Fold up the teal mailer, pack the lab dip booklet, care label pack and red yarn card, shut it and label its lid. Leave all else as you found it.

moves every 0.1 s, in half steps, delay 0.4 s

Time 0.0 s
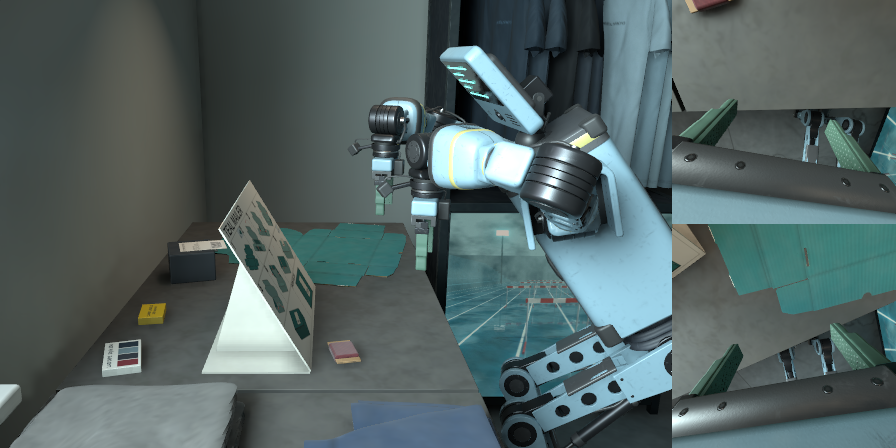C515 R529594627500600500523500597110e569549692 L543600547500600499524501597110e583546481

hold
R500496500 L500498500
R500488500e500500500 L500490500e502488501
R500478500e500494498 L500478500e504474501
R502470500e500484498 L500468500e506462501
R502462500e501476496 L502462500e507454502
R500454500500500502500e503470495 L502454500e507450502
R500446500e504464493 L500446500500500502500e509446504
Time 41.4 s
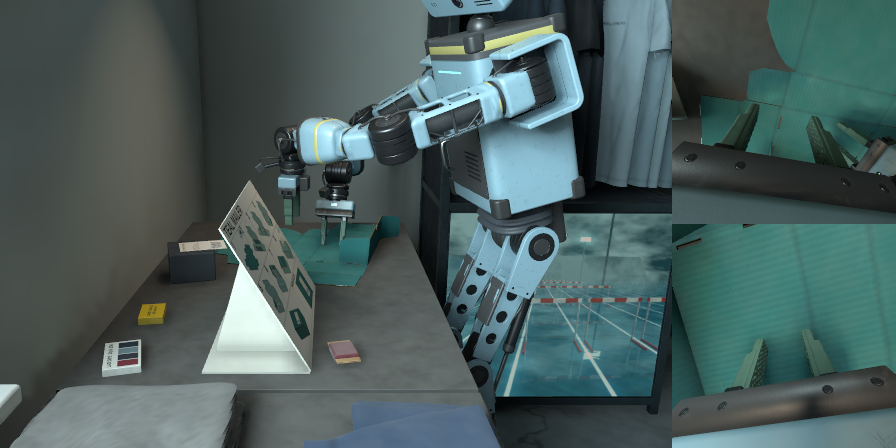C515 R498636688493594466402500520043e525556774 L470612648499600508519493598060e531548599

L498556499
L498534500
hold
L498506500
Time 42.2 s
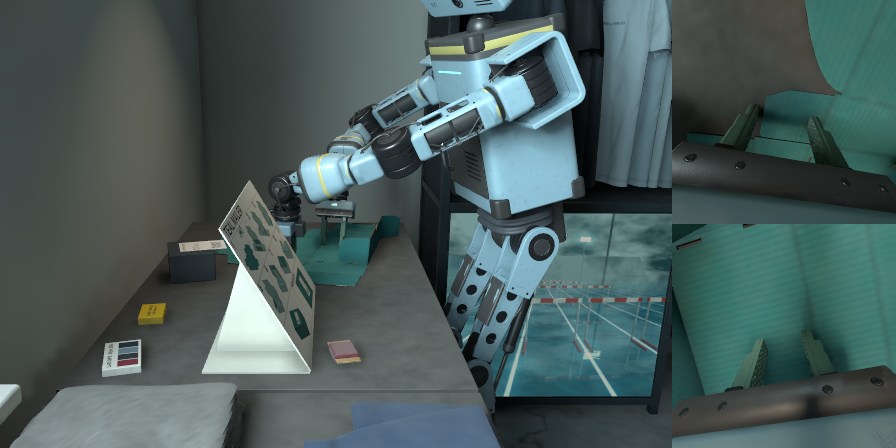C515 R498636688493594466402499520043e525556774 L469637642501600507520493598060e534555610

L501506514
L502504518
L502496516
L501484512504500501500
L501470514505500503500e495492464
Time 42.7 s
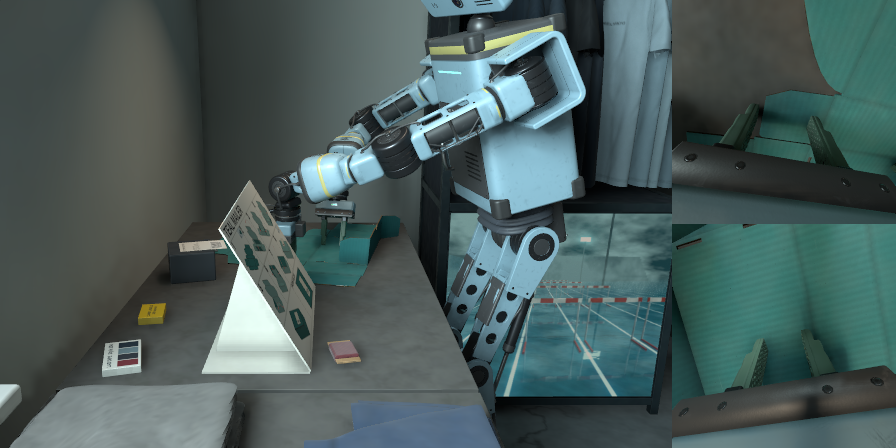C515 R498636688493594466402499520043e525556774 L469637642501600506519494598061e534555611

L502462518503500505500e495488462
L504460526503500505500e496488468
L506460534505500503500
L507464539
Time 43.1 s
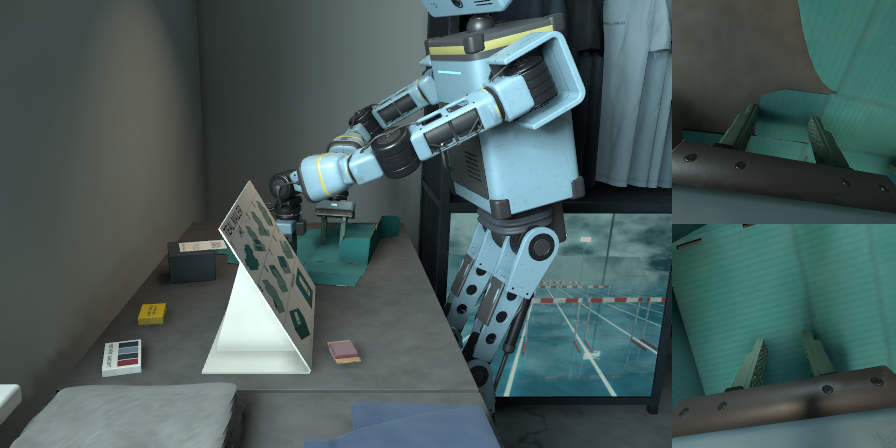C515 R498636688493594466402500520043e525556774 L469635644500600506519494598061e533554607

L507470537506500501500
L502478516512500499500
L497488486517500496500
L491514461525500492500
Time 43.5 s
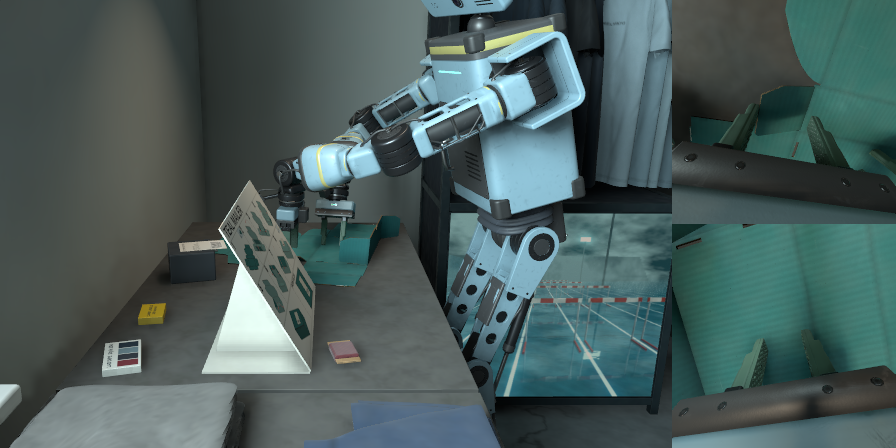C515 R498636688493594466402500520043e525556774 L469626647497600506519495598062e532551602

L487536456531502491500
L490550465530502489500
L491552482526502490500
L497544497520502491500
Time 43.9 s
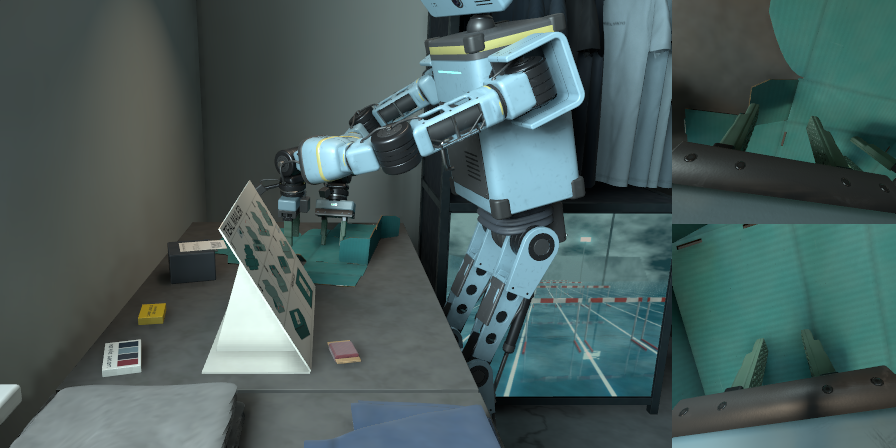C515 R498636688493594466402500520043e525556774 L469622646499599517519483597060e533552597

L502524516511500495500
L503496530506498501500
L505468530505498503500
L507450527501498506500
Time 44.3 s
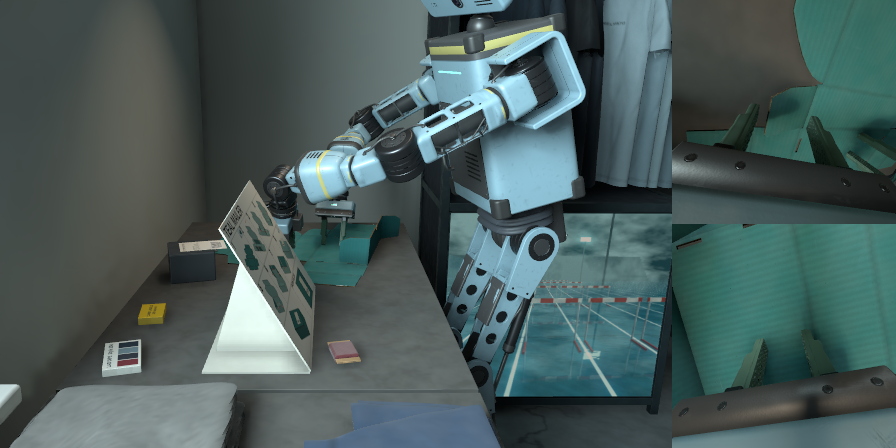C515 R498636688493594466402500520043e525556774 L468632641506594535518465592060e534555603

L510448541496498507500
L512458557489498505500e492486494
L513476569483500504500e484480529
L514494573481500505500
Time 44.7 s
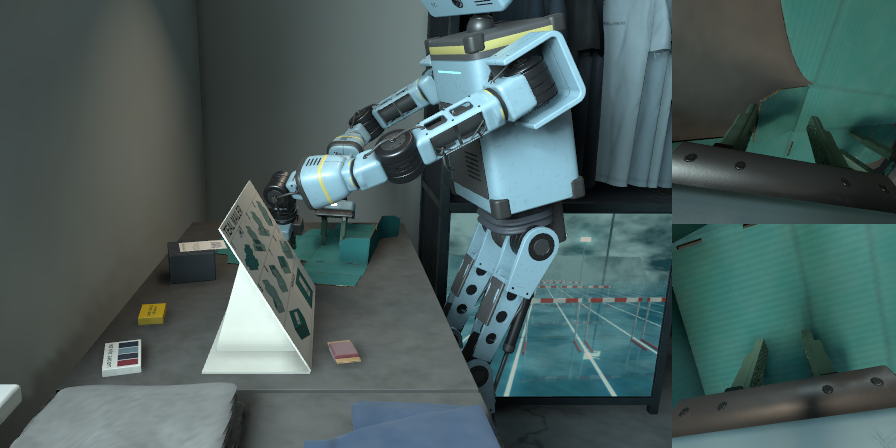C515 R498636688493594466402500520043e525556774 L469629646505592539518460590060e536557598

L514510575484500502500
L512526567492500500500
L509538555
L506546540
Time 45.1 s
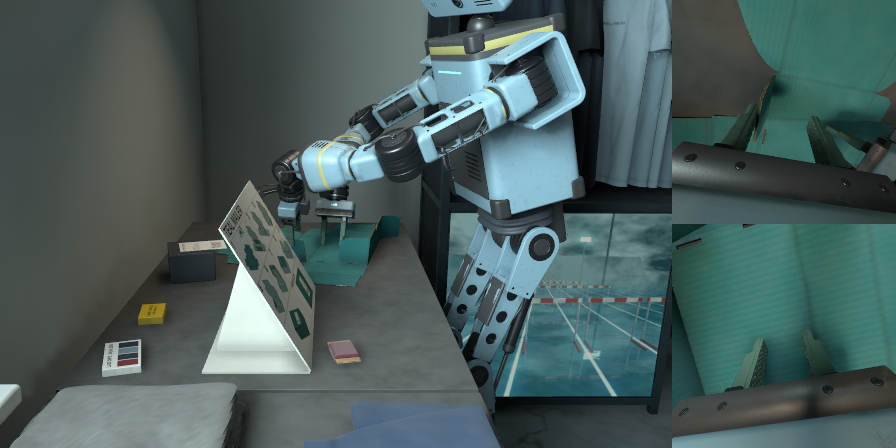C515 R498636688493594466402500520043e525556774 L472621659500595530519470594061e534554602

L505548530
L502540518
L500522508
hold
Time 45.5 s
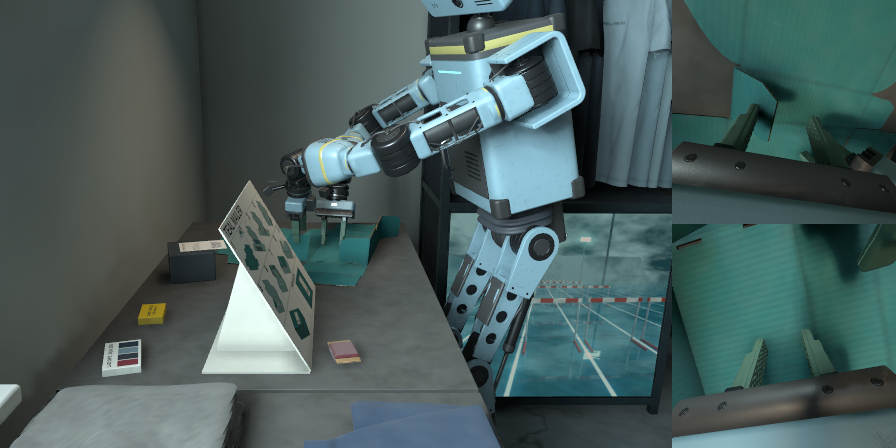C515 R498636688493594466402500520043e525556774 L474626673500597525519476595060e534555616

hold
hold
hold
L497490495498500500500
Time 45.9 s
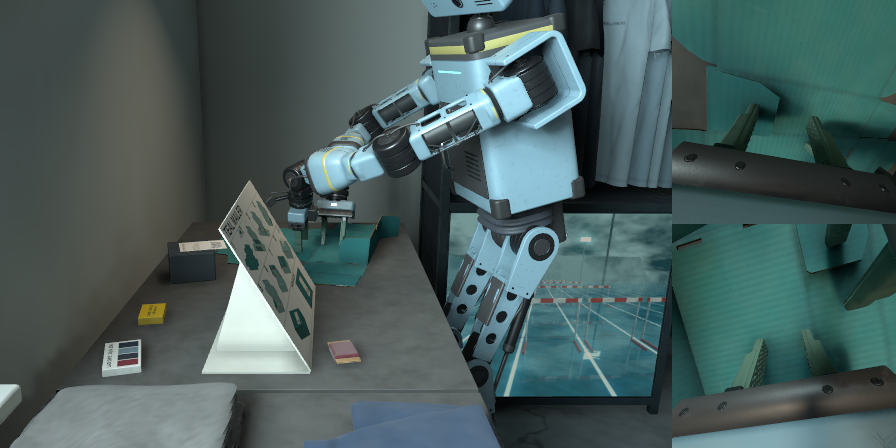C515 R498636688493594466402499520043e525556774 L475633676500597525519476595060e535556621

L494458475492500502500
L488438449486500503500
L485444430480500503500e480468441
L484450426480500503500e483466448
L485438438488500501500e487466448
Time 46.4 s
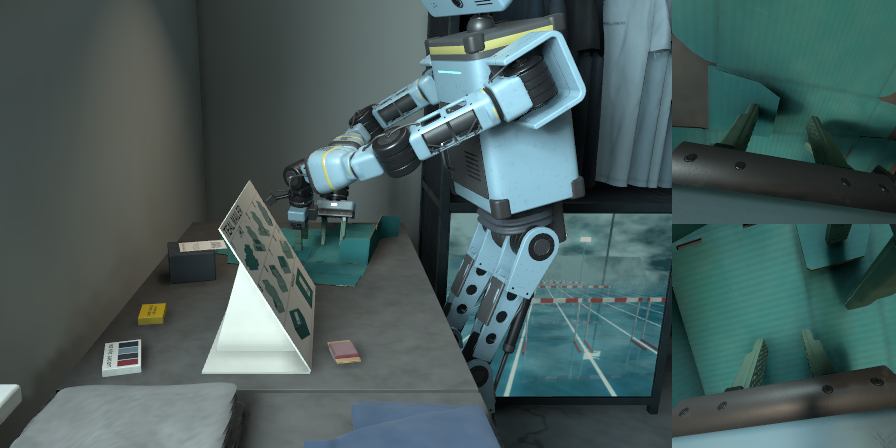C515 R498636688493594466402500520043e525556774 L474627672498598521519480596060e534555617

L490438457
L495466479
L497492495
hold
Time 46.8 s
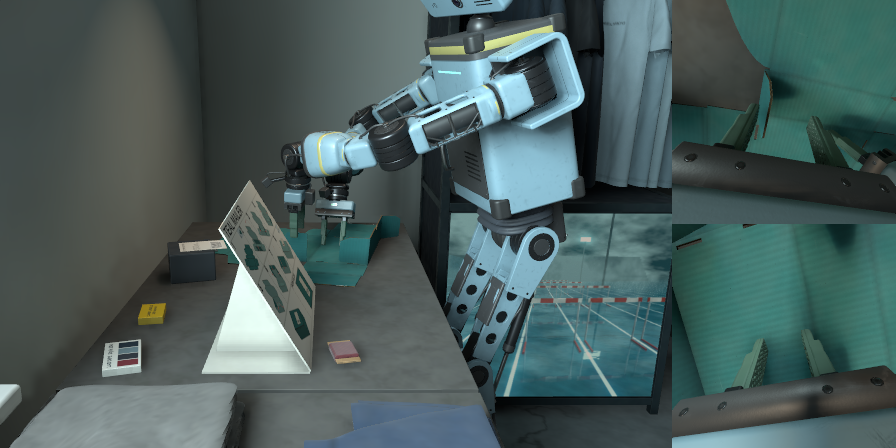C515 R498636688493594466402500520043e525556774 L472615660496599510519491598060e531548604

hold
hold
L498468499
L497442497
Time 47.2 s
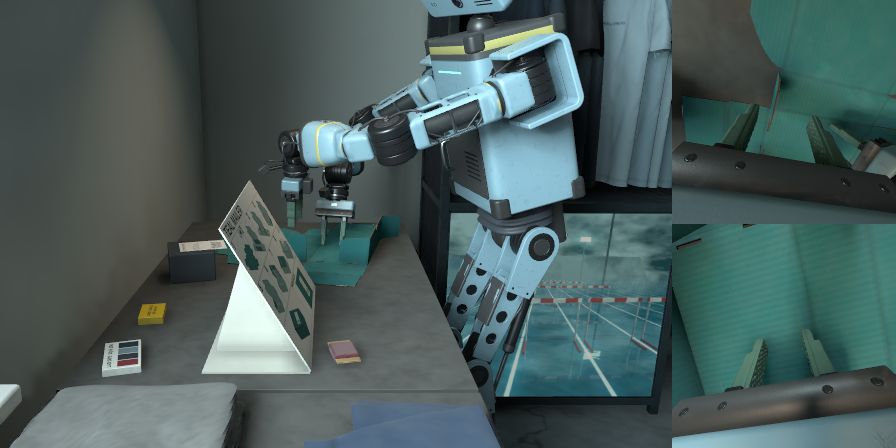C515 R498636688493594466402500520043e525556774 L471611657497599510519491598060e530546601

L492472477498500499500
L490530457497500497500
L488566449499500494500
L486578450499500494500
L487586456497500497500
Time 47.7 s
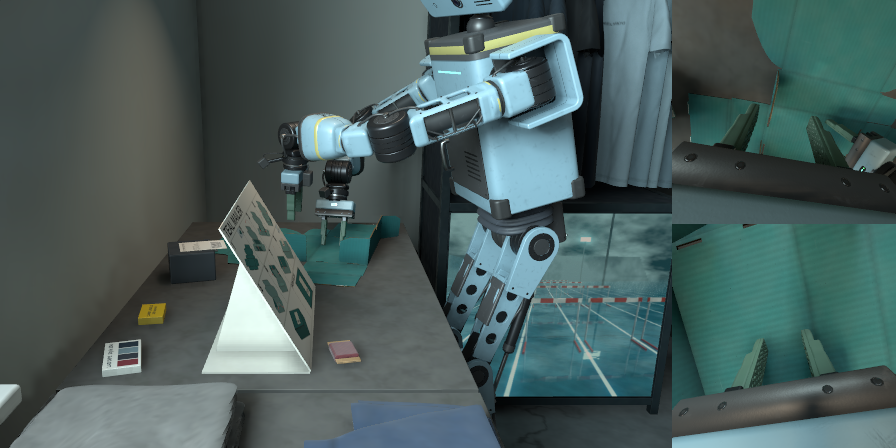C515 R498636688493594466402499520043e525556774 L471603655497600509519492598060e529543599

L490590465498500499500
L495592479
L496620484
L490572502496500501500
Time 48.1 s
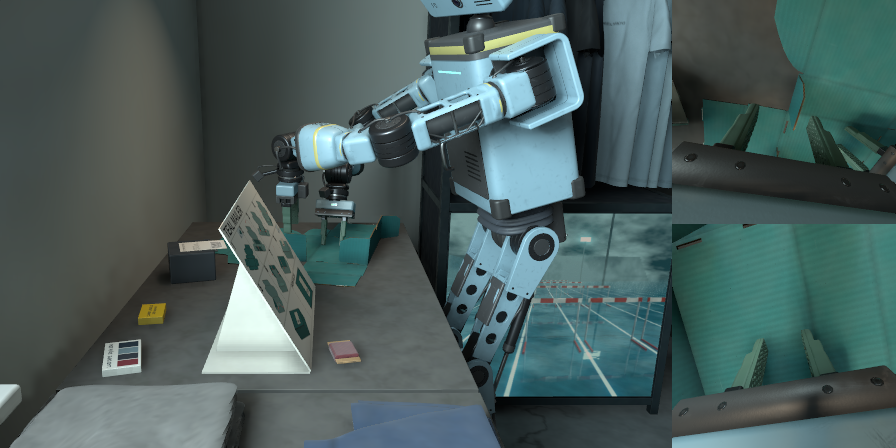C515 R498636688493594466402500520043e525556774 L469617645501600508519492598060e532549599

L494528501
L500514500
hold
hold
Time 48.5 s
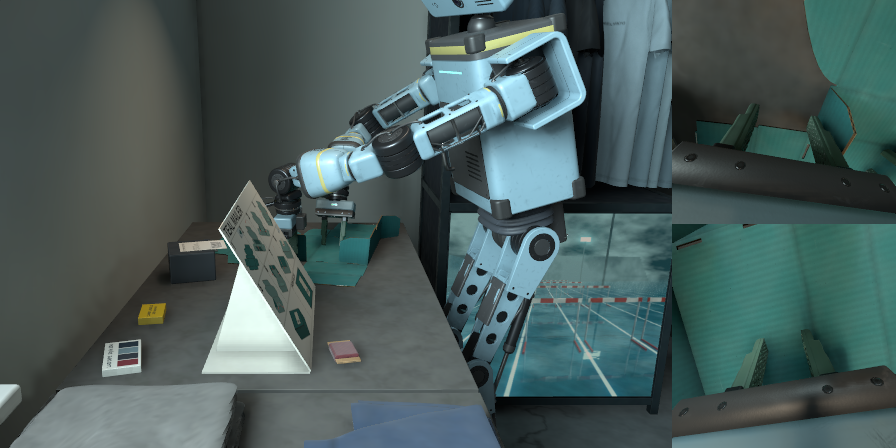C515 R498636688493594466402500520043e525556774 L468635642502600508519492598060e533555609

L501508504
L502506510
L503506514
L504504516
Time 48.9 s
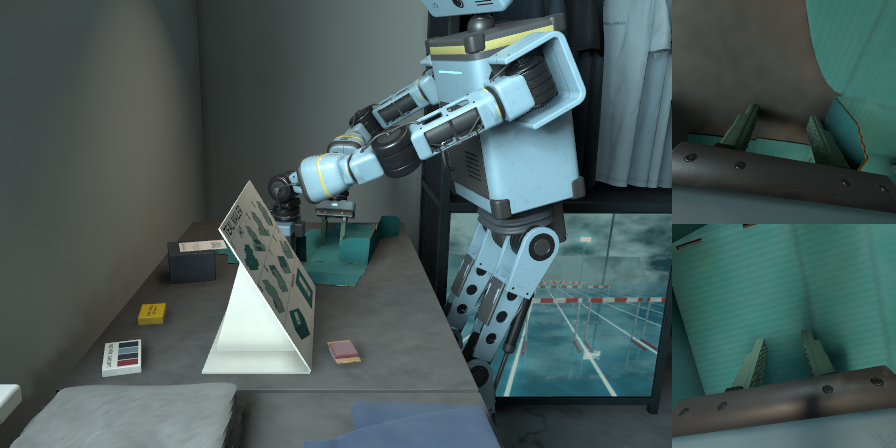C515 R498636688493594466402499520043e525556774 L468637642501600507519493598060e534555610

L503494514
L502484510502500501500e498494474
L499472504
L502464508503500503500
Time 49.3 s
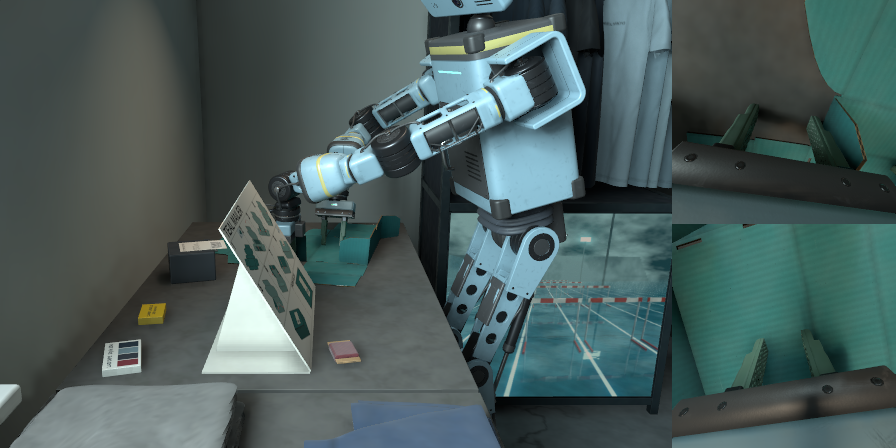C515 R498636688493594466402500520043e525556774 L468637643501600506519494598061e534555611

L502460516503500505500
L503460522
L505464528500500502500
L504468526502498501500
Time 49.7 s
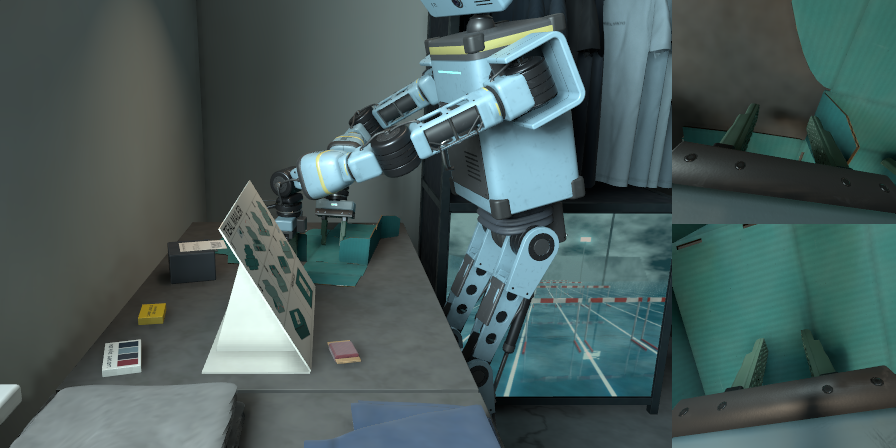C515 R498636688493594466402500520043e525556774 L469632645500600507520494598060e533553605

L498478500508500498500
L492492475515500494500
L490518457525500492500
L490542457529500491500
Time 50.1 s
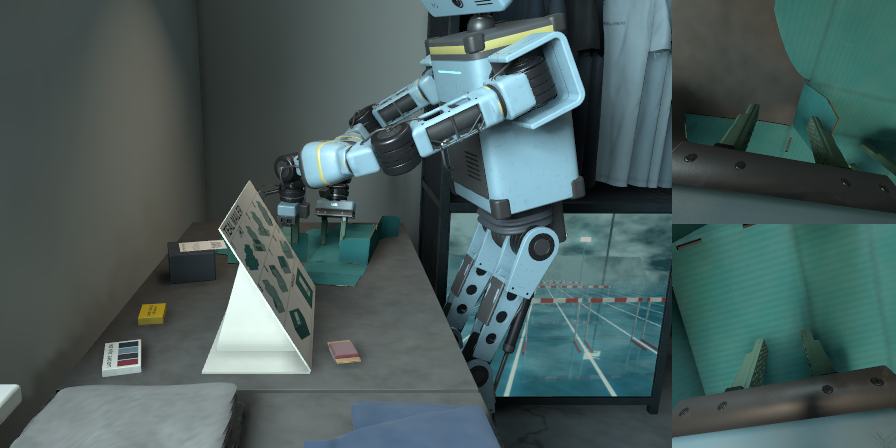C515 R498636688493594466402500520043e525556774 L470624650496600508520493598060e532551601

L490552467528502489500
L492550485524502490500
L498542499518502491500
L504524517511500495500
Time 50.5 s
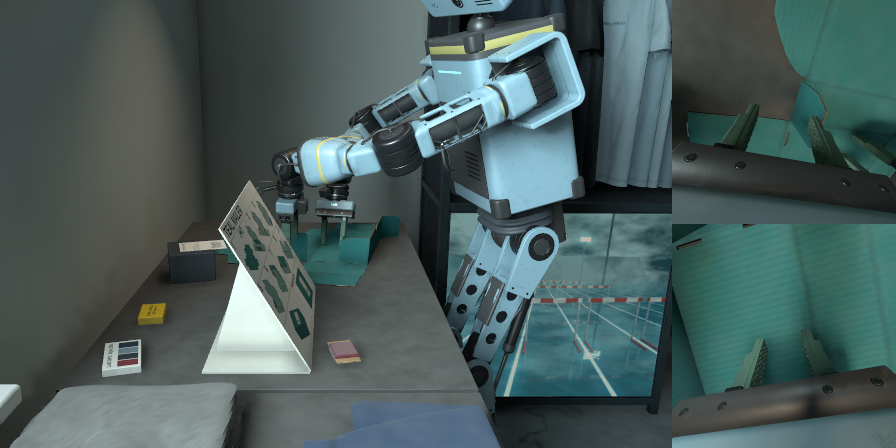C515 R498636688493594466402500520043e525556774 L469624644500598521519479596060e534554596

L503494530506500501500
L503466528505498503500
L505448530501498506500e506498447
L510448541495498505500e499490463
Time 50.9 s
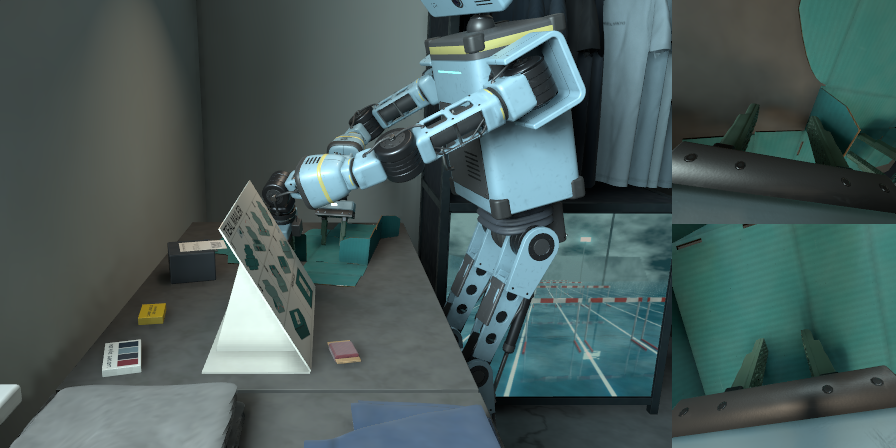C515 R498636688493594466402500520043e525556774 L469633643507592538518462591060e534556604

L514460556489498505500e493486496
L513478569481500505500
L514494573481500505500
L514512573486500503500
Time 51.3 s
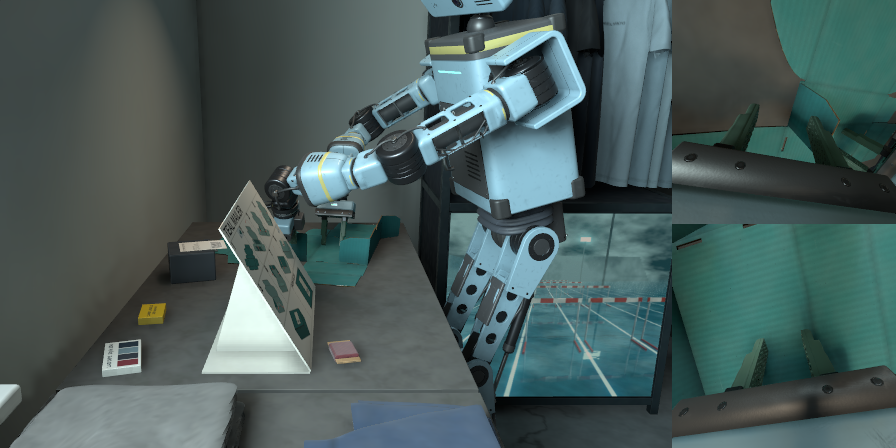C515 R498636688493594466402500520043e525556774 L470625649503592539518461590060e535555596

L512528565492500500500
L509540555
L506544540500500500500
L505546528
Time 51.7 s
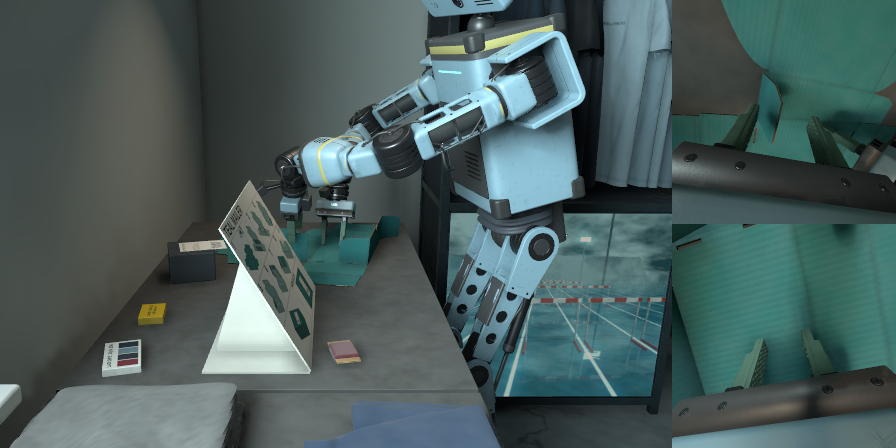C515 R498636688493594466402500520043e525556774 L473621664500596527519474595060e533553606

L502538518
L500520508
hold
hold
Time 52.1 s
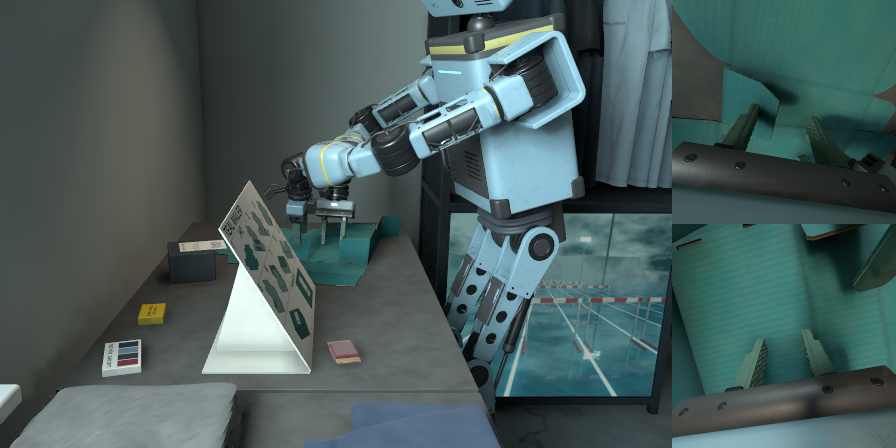C515 R498636688493594466402500520043e525556774 L475630675500597525519476595060e535556618

hold
hold
L498488490498500500500
L493456471492500502500
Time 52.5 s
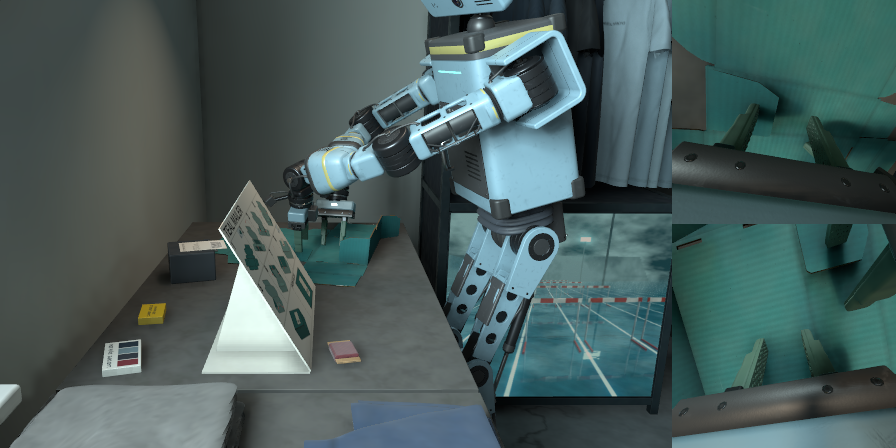C515 R498636688493594466402500520043e525556774 L475632676500597525519476595060e535556620

L487438448484500502500
L483446430478500503500e481466445
L484452426480500503500e483466447
L485436438e486466444
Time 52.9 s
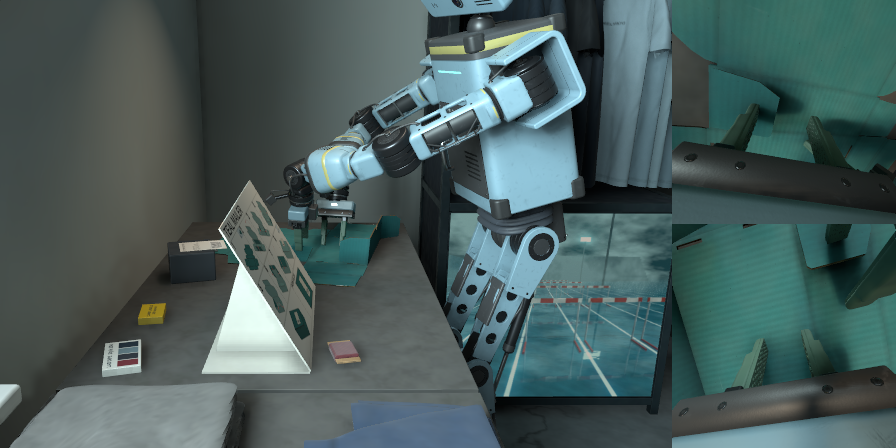C515 R498636688493594466402500520043e525556774 L475628673499598522519479596060e534555616

L488436460e492470457
L495468481
hold
hold
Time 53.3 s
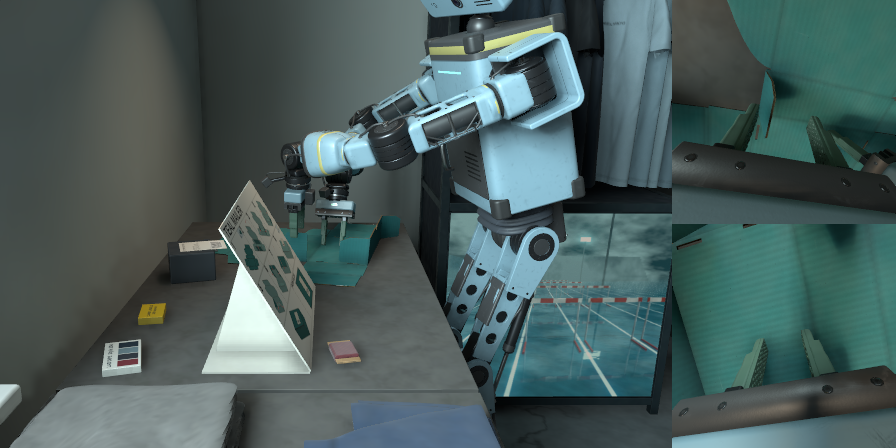C515 R498636688493594466402500520043e525556774 L472615659496599510519491598060e531548604

L498502500498500500500
hold
hold
L498468500
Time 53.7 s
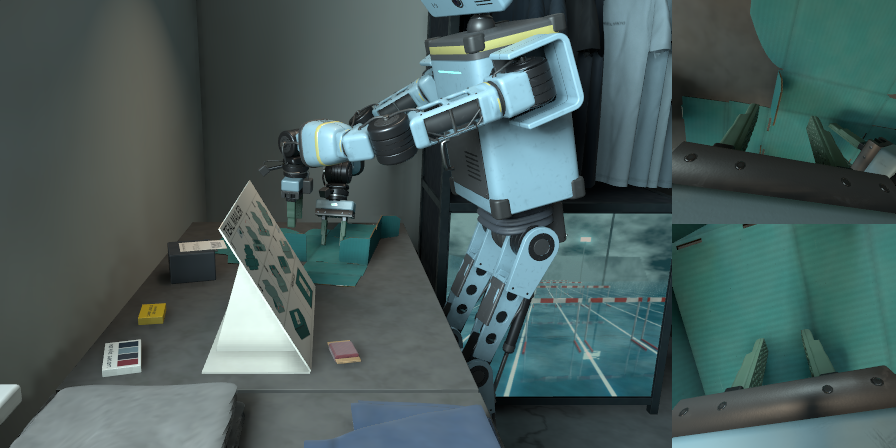C515 R498636688493594466402500520043e525556774 L472611657497599510519491598060e530546601

L497444497
L492472477500500498500
L490528457499500494500
L486564450499500494500
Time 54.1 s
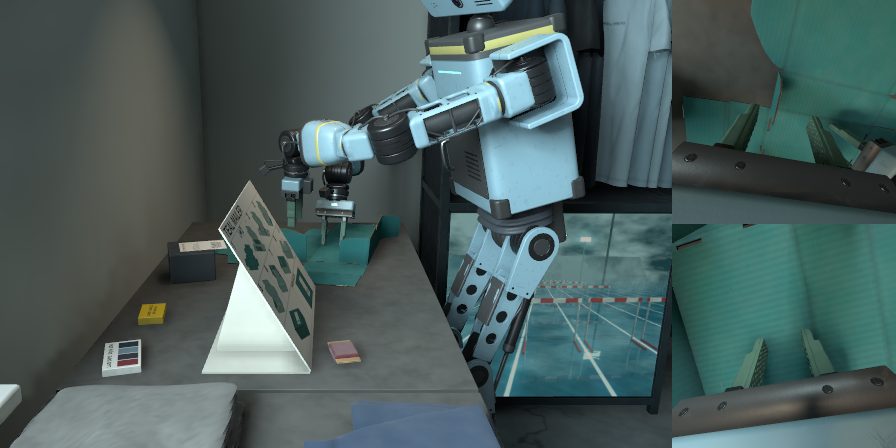C515 R498636688493594466402500520043e525556774 L472608657497600509519492598060e530545600

L486578450497500495500
L487586456
L490590465500500498500
L493588481500500498500
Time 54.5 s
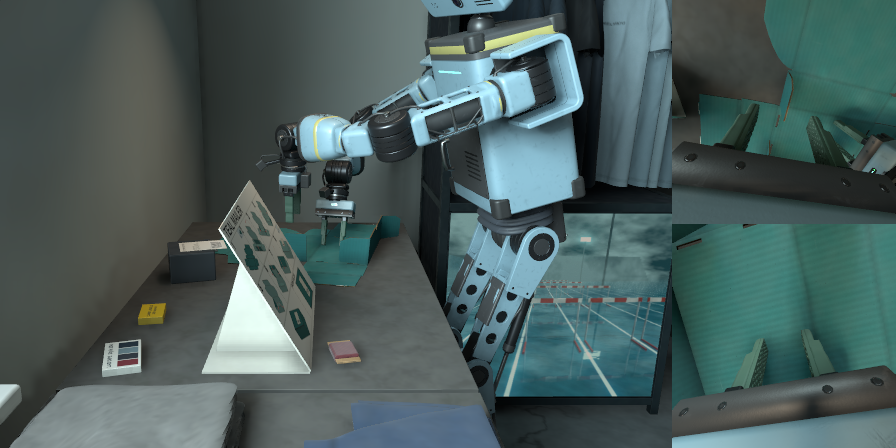C515 R498636688493594466402500520043e525556774 L470610649499600508519492598060e530545598

L496582493
L498560500
L498534500
L496514499
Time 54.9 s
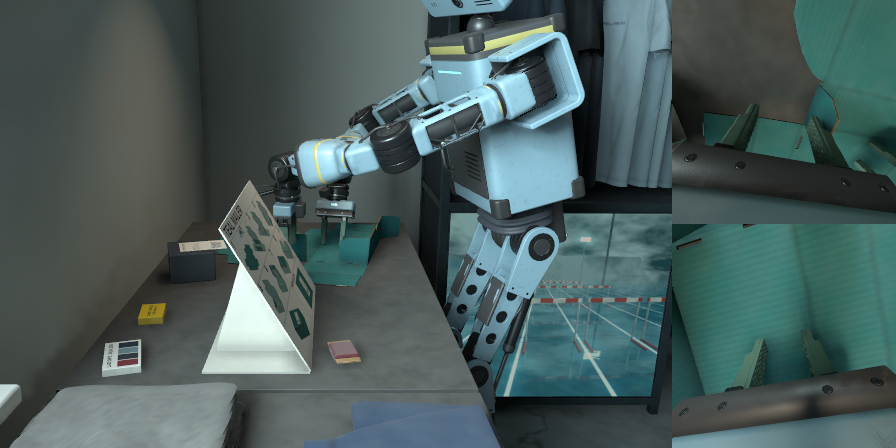C515 R498636688493594466402500520043e525556774 L468629642502600507519493598060e533552604

hold
hold
L499506506
L501506512
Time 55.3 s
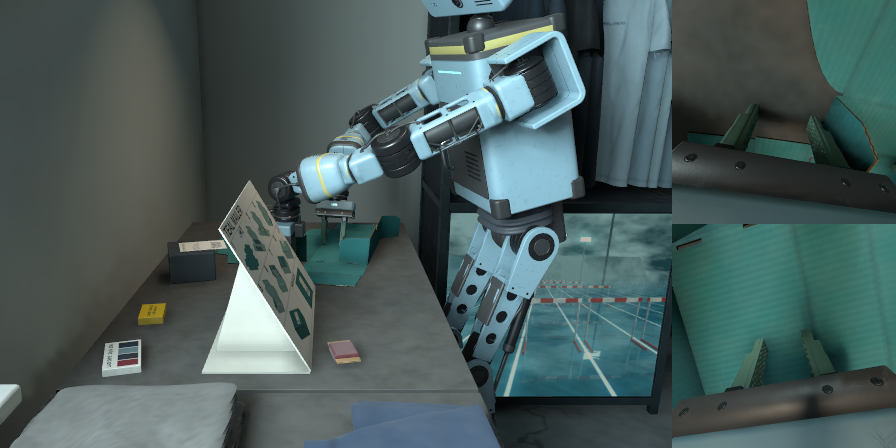C515 R498636688493594466402499520043e525556774 L468637642502600507519493598060e534554610

L502506518
L503504522
L503496520
L501484512504502501500
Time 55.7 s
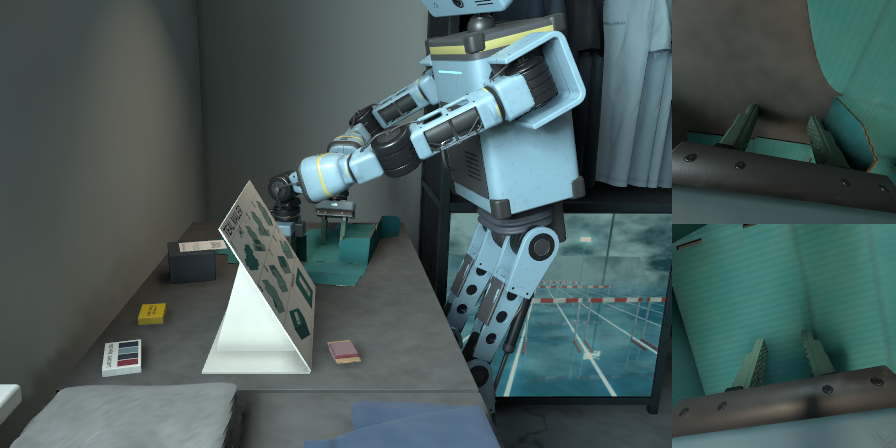C515 R498636688493594466402499520043e525556774 L468637642501600506519494598061e534554611

L499472506503500503500e494490460
L500464508503500503500
L503462514501500504500
L505462519501500504500
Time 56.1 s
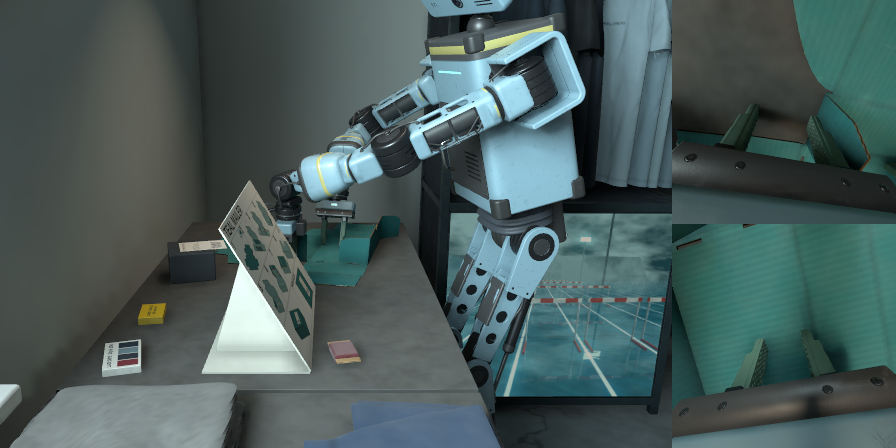C515 R498636688493594466402500520043e525556774 L469636645501600506519494598060e534555610

L504464526501500504500
L502470524502500501500
L499474502506500499500
L494482475513500495500
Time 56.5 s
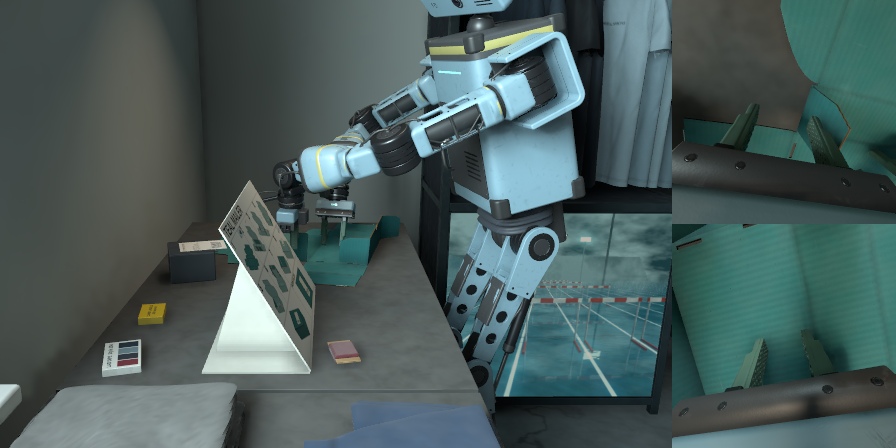C515 R498636688493594466402500520043e525556774 L470627648497600507520493598060e533552602

L489510455523500492500
L489540455529500491500
L490554465528500489500
L491552482526502490500
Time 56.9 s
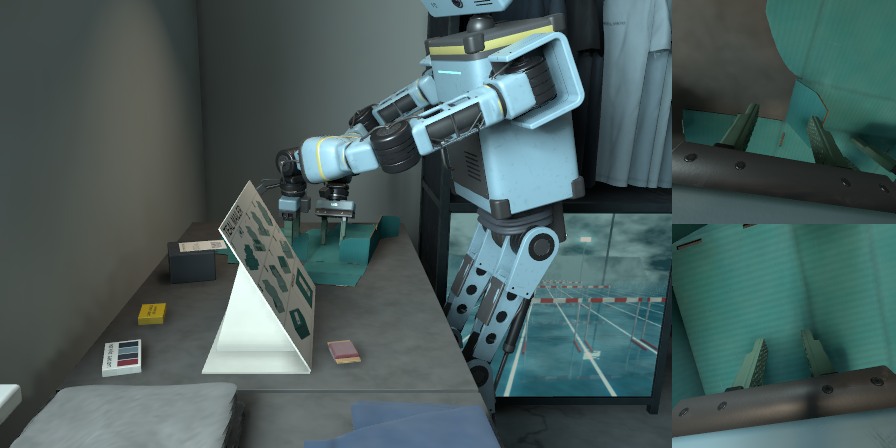C515 R498636688493594466402500520043e525556774 L469621647498599514519486597060e532551598

L495544495520502491500
L503528514513500495500
L505500530506500499500
L503470528505498503500
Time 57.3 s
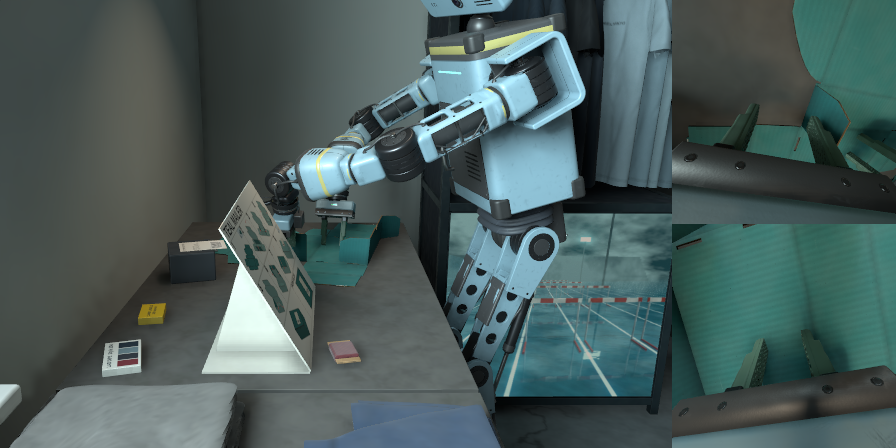C515 R498636688493594466402500520043e525556774 L468630641505594533518467593060e534555599

L503450528503498505500
L509448537495498505500e501490461
L513456554489498505500e493482489
L512474567483500506500
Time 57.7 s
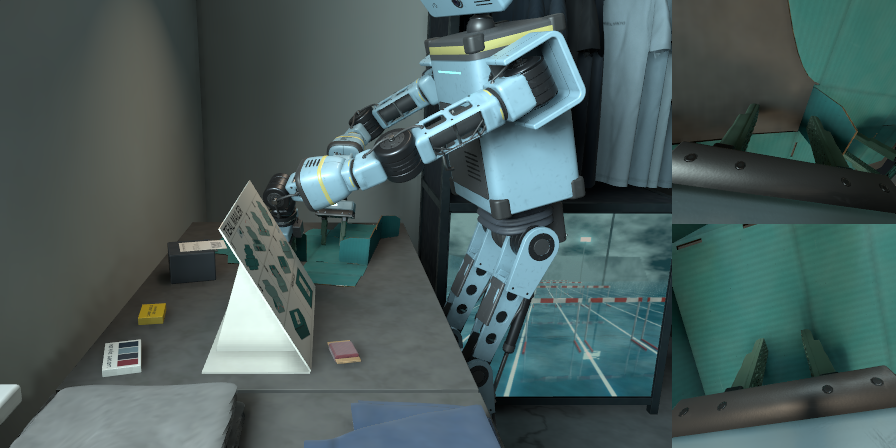C515 R498636688493594466402500520043e525556774 L469630646506592539518460590060e535556601

L514492573481500505500
L514510575484500502500
L512524567490500500500
L509536555
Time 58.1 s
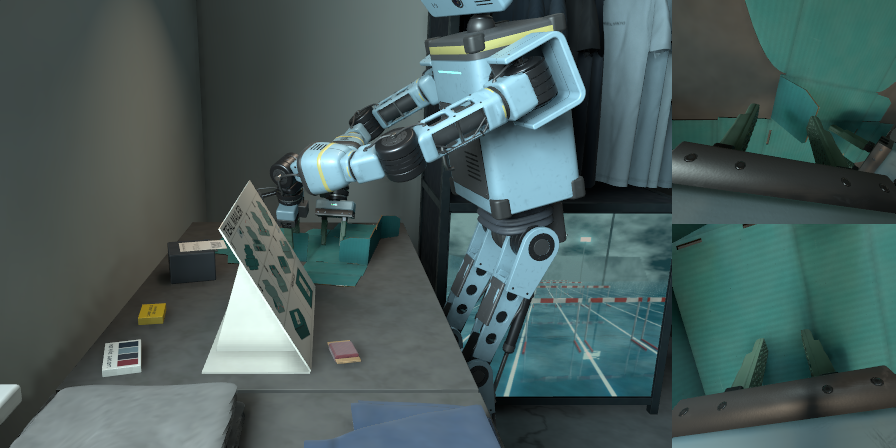C515 R498636688493594466402500520043e525556774 L471621657501595533518468593060e534553598

L508544543
L505546530
L503542520
L500524510
